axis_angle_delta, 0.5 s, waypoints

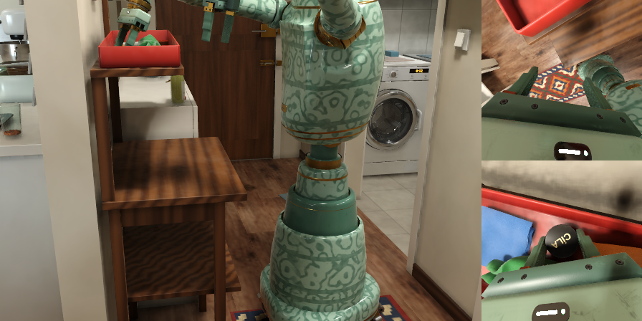R 667 48 1164, 42 20 -89, 44 -90 0, 56. L 412 241 1211, 18 0 -98, -63 -77 -12, 88. Base. Camera 609 1613 1324, -18 -93 -31, -98 19 0

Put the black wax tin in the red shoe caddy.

right position: 0.0 0.0 0.0; rotation: -0.79 0.54 0.28 0.1; gripper: 6.8
left position: 0.0 0.0 0.0
base: 0.0 0.0 0.0
